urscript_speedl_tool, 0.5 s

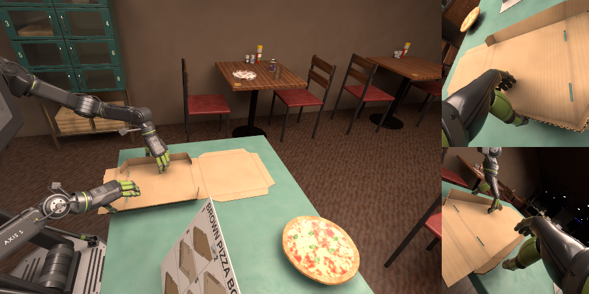R -308 662 592, 34 88 34, 63 -48 61, 78, tips 15 0 125, 21 93 125, 4 93 125, -12 94 122, -28 95 107. L -266 719 852, -12 99 8, -73 -14 66, 83, tips 13 5 124, 21 -97 125, 3 -90 124, -12 -88 122, -27 -90 109. Base. Camera 742, 2 58 81, 100 -4 0

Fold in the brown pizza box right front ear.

speedl(in_tool([0.063, -0.004, 0.043, 0.00, 0.00, 0.00]), a=5) # right
rq_move(48) # right
set_thumb([0.000, 0.000, 0.000]) # right
set_index([0.000, 0.000, 0.000]) # right
set_middle([0.000, 0.000, 0.000]) # right
set_ring([0.000, 0.000, 0.000]) # right
set_little([0.000, 0.000, 0.000]) # right
speedl(in_tool([0.000, 0.000, 0.000, 0.00, 0.00, 0.00]), a=5) # left
rq_move(74) # left
set_thumb([0.000, 0.000, 0.000]) # left
set_index([0.000, 0.000, 0.000]) # left
set_middle([0.000, 0.000, 0.000]) # left
set_ring([0.000, 0.000, 0.000]) # left
set_little([0.000, 0.000, 0.000]) # left
set_base([0.000, 0.000, 0.000])
